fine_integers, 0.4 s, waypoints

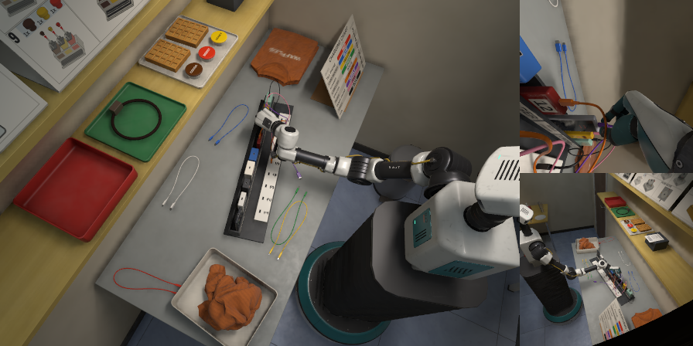R 589 -521 165, 5 -79 -62, 96 -12 24, 0, tips 12 37 125, 16 57 127, 7 45 63, -10 43 56, -22 42 51. Base. Camera 486 351 1352, 6 -45 -89, -99 -17 2
58921,-52094,16530,18231,14264,-6388,0,1187,3712,12450,1609,5725,12700,661,4524,6318,-972,4305,5637,-2184,4192,5114,0,0,0

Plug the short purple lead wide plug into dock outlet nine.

58922,-52155,16510,18239,14261,-6392,1589,1507,2596,12450,1531,6777,12524,662,4466,7147,-966,4151,6220,-2080,3989,5722,3,0,0
